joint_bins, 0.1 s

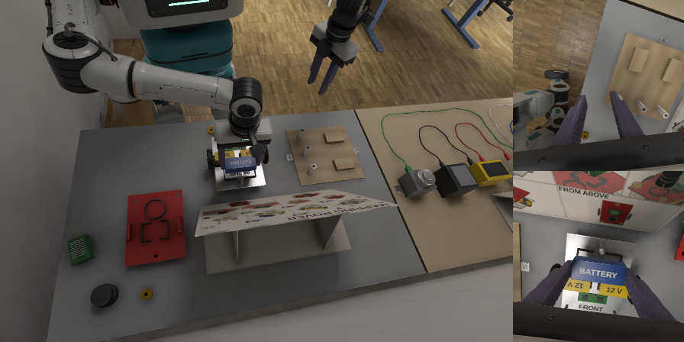R joints 95 4 -99 73 -82 83 -101, 488 25 108, -1 0 -100, -19 -98 0, 90. L joints 109 78 -96 127 100 -97 -27, 340 330 183, 0 0 -100, 97 24 0, 41. Torso joints 352. Base. Camera 813 -123 736, -40 25 -88, 37 93 10

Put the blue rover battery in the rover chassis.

128 128 128 128 128 128 128 158 128 128 128 128 128 128 128 83 128 128 128 128
